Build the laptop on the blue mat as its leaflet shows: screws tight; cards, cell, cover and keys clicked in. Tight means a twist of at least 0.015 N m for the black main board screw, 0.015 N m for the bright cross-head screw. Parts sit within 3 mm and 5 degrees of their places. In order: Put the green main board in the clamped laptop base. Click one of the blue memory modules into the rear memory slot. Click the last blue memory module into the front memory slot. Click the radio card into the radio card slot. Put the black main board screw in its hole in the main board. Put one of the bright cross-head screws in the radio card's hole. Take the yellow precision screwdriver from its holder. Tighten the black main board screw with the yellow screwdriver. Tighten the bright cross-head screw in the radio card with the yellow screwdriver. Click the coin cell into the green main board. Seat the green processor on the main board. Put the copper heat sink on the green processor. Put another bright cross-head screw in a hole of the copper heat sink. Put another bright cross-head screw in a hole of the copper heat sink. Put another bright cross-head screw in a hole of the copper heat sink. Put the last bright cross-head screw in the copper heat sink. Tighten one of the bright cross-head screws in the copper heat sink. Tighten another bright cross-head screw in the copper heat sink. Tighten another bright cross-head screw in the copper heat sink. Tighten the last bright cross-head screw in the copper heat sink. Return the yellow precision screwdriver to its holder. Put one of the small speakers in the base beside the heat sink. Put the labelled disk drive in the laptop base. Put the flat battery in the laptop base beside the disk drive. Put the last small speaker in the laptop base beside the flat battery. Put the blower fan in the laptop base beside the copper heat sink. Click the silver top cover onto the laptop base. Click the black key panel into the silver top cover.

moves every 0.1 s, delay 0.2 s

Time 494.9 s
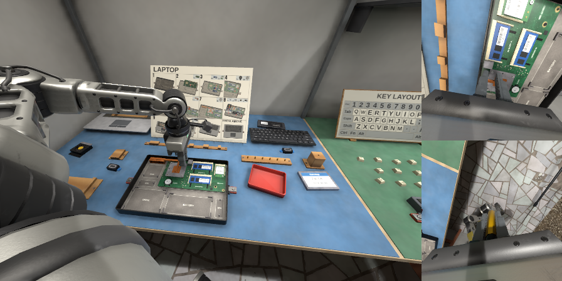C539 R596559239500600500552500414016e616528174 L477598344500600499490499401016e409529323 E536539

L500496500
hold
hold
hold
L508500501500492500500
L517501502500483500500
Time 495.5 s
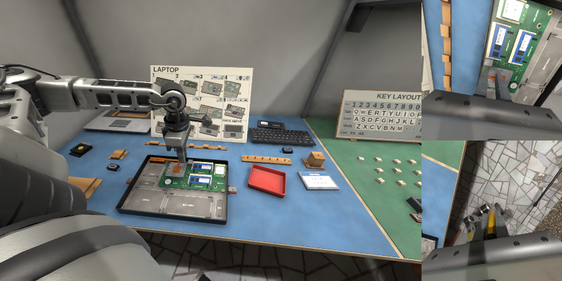C539 R596559239500600500552500414016e616528174 L477594344500600500490500401016e409528323 E536539

L526501502500475500500
L531501502500470500500
L533500502500468500500e532490518
L533500502500467500500e532490516
L534500502500466500500
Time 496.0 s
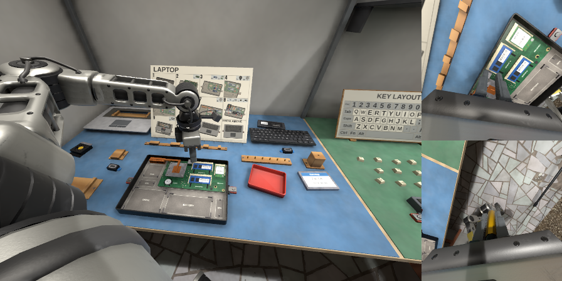C539 R596559239500600500552500414016e616528174 L487594345500600500524500403016e418526329 E536539

L534501502500466500500
L534501503500466500500
L534501503500466500500
L533501502501467500500
L533500502501467500500e533495505
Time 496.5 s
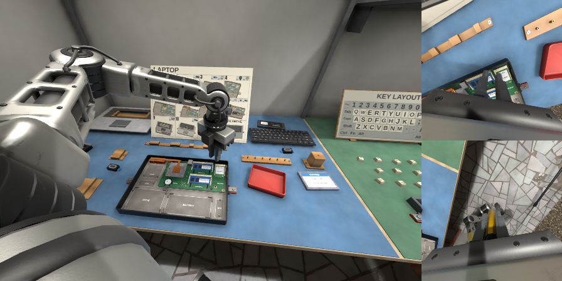C539 R596560239500600500552500414016e616528174 L505595347500600499577500436016e436523337 E536539

L534500502500466499500e533494503
L534500503500466499500e533498502
L533501503500467500500
L533501502500467500500
L534501502500467500500
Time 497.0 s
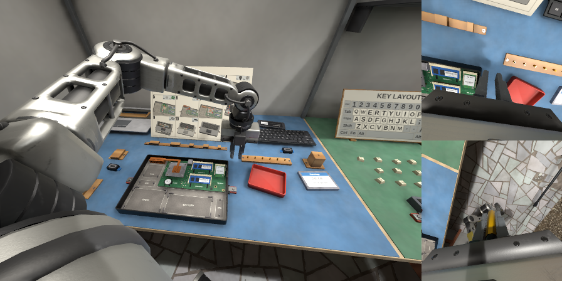C539 R596559239500600500552500414016e616528174 L524595348500600500600500494016e455521339 E536539

L534500503500467500500
L534500503501466500500
L534500503501466500500
L533501502500467499500
L533501502500467499500
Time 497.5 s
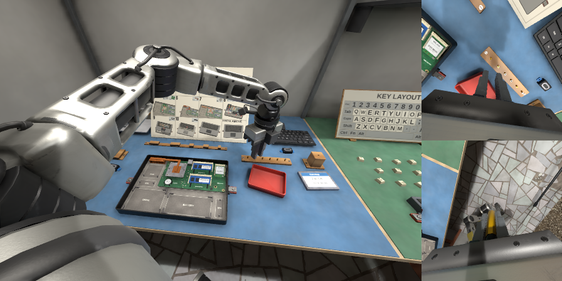C539 R596559239500600500552500414016e616528174 L542595349499600500584501554016e474522338 E536539

L533501503500467500500
L533501502500467500500
L530501502501471500500
L525502502501476500500
L516506501500484500500
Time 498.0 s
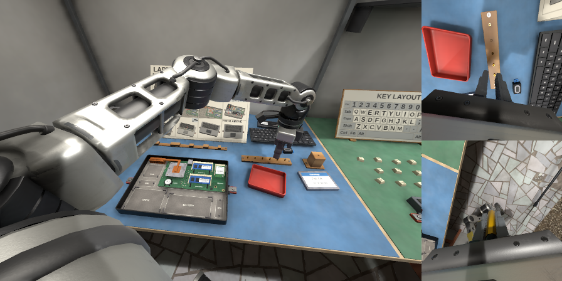C539 R596559239500600500552500414016e616528174 L560596351500600499536501593016e493526331 E536539

L508510501500492499500
L503507501501497499500
hold
L500500500500500500500
hold
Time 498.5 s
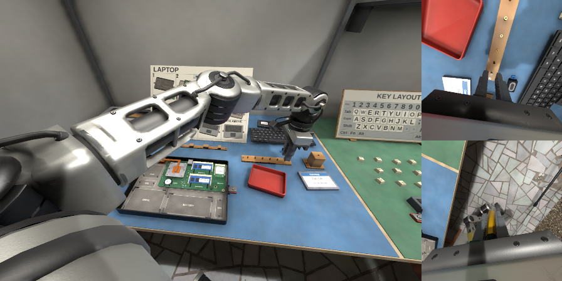C539 R596559239500600500552500415016e616528174 L568599351500600500510500599016e502531325 E536539

hold
hold
L501505500
L501509500
L500508500
hold
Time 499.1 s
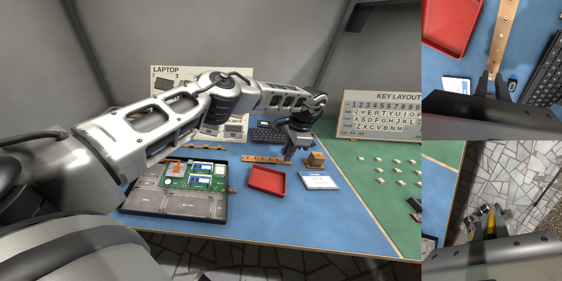C539 R596559239500600500552500414016e616528174 L568599351500600500510500599016e503531324 E536539

hold
hold
L500499500500500500484
hold
hold
hold
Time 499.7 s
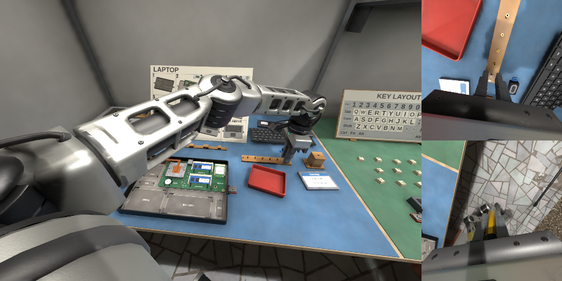C539 R596559239500600500552500414016e616528174 L568602351500600500510500599016e503532324 E536539

L500498500
L498488500
L492478499
L477476496
L463490493
L454498493e451479522
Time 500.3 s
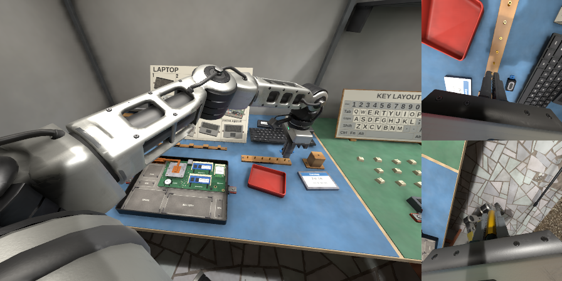C538 R596559239500600500552500414016e616528174 L566596351500600500510499599004e500529326 E536539

L449499491e449481518
L446499490
L445500490
L446500490e452480503
L446499490e458470496
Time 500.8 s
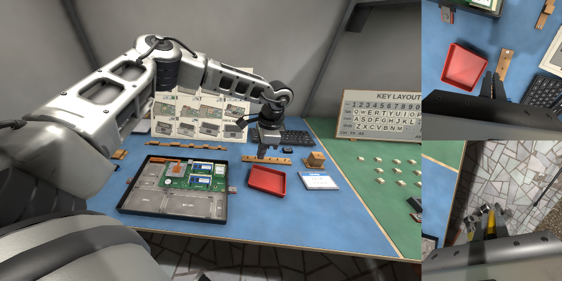C539 R596559239500600500552500414016e616528174 L540594346501600500510500599004e474518337 E536539

L445499490e459470492
L445500491e456480491
L445499491e451491490
L446499491e444507490
L446500490e437525488
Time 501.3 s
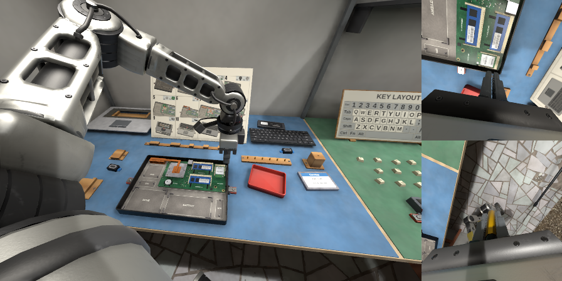C539 R596560239500600500552500414016e616528174 L510594341501600500510500599004e449506335 E536539

L446500491e434538483
L446499492e437545475
L446499492e442546467
L450500492e450540463
L455500493
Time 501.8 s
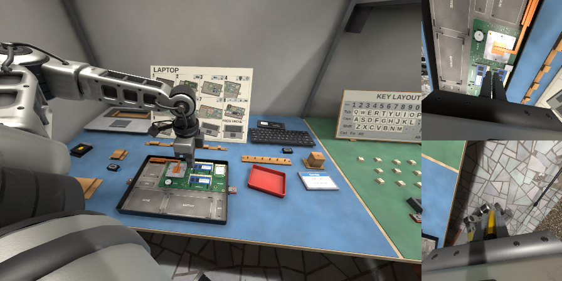C539 R596560239500600500552500414016e616528174 L482593336501600500511500599004e415520326 E536539

L467504495
L481509498
L492509500
L497505501
hold
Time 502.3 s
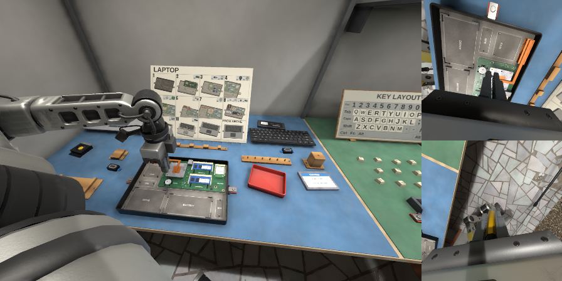C538 R596559239500600500552500414016e616528174 L465594333501600500510500599004e396536309 E536539

hold
L500501500
L500507500
L500513500500501500500
L500512500
L500508500
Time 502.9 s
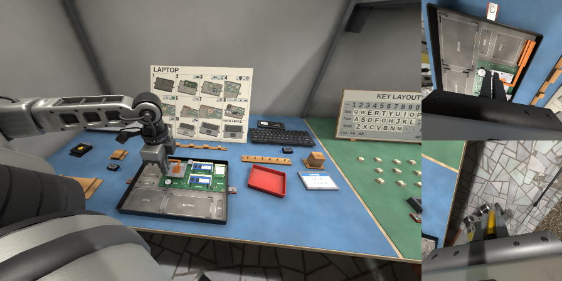C539 R596560239500600500552500414016e616528174 L464597333500600500510500599004e396536309 E536539

L500504500
hold
hold
L500500501500500500512
hold
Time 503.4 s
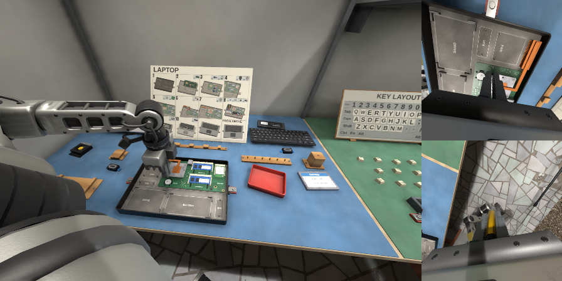C539 R596560239500600500552500414016e616528174 L464601333500600500511500599004e397536310 E536539

L500500500
hold
L500496499
L500488500
L500484500
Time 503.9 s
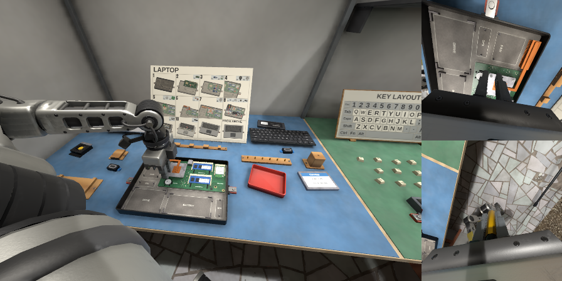C539 R596560239500600500552500414016e616528174 L464601333500600500511500599016e397536310 E536539

L500486500
L500491500
L500496500
hold
hold
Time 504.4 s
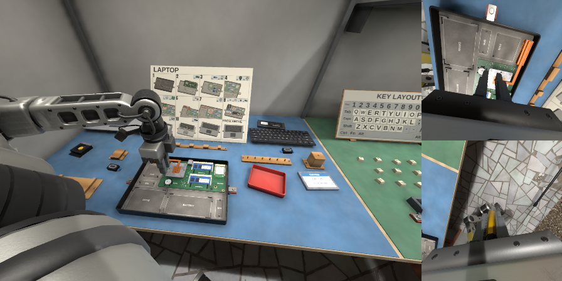C539 R596560239500600500552500414016e616528174 L464594333500600500511500599016e396536309 E536539

hold
B501500505
B502500513
B503500523
L499500500 B504500532
R500500501 B506500540
B507500548
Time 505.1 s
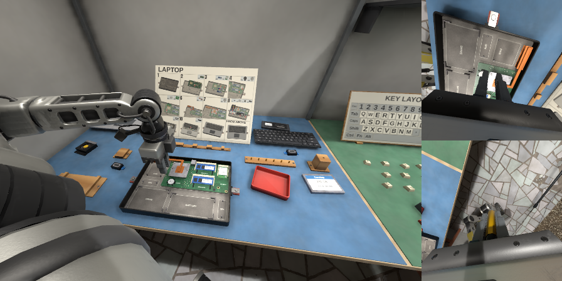C539 R596560239500600500552500414016e616528174 L464594333500600500511500599016e396536309 E536539

L500500500 B508501556
B508501563
L499500500 B509501568
B510500573
B511500576
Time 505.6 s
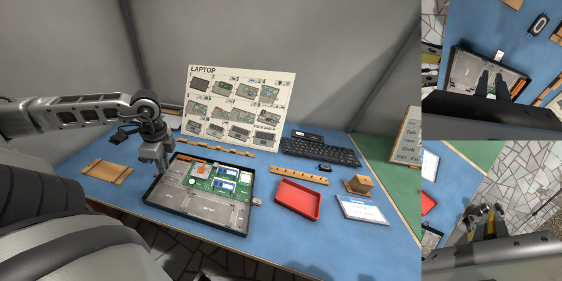C539 R596560239500600500552500414016e616528174 L464594333500600500511500599016e396536309 E536539

R500500501 B511501579
B511501581
B511501581
B511501580
B511501579
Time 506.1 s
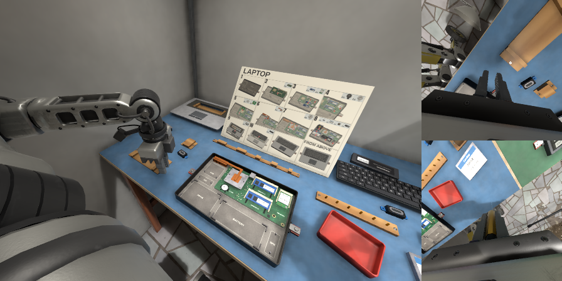C539 R596560240500600500552500415016e618528179 L463594333500600500511500599016e393536306 E536539

B511501576
B510501572
B509500567
B508500561
B507500554
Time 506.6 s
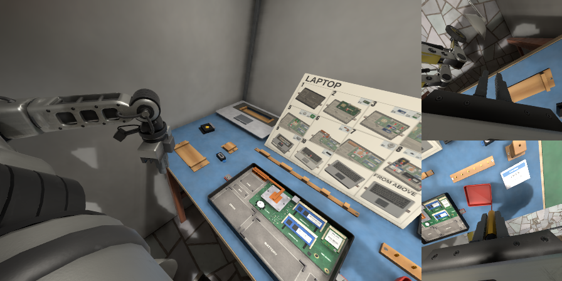C539 R596560240500600500552500414016e616528175 L464594333500600500511500599016e396536308 E536539

B506501547
R499499499 B506500539
L501500500 B505500530
R501500499 B503500520
B501500511
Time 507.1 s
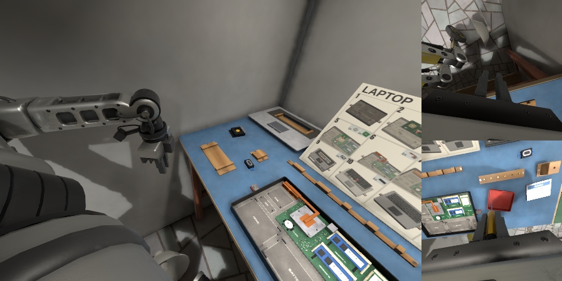C539 R596559239500600500552500414016e617528175 L464594333500600500511500599016e396536308 E536539

R500500499 L500500500
hold
hold
hold
hold
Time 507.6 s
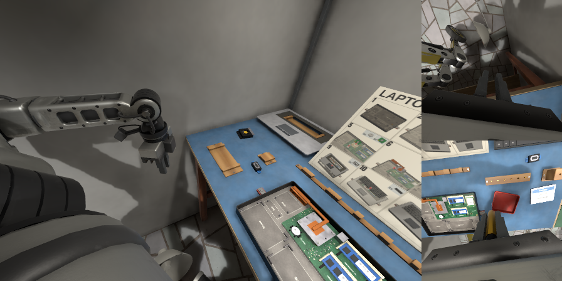C539 R596560239500600500552500414016e616528174 L464594333500600500511500599016e396536309 E536539

E487500
E463500
E430500
E399500
E372500
E355500
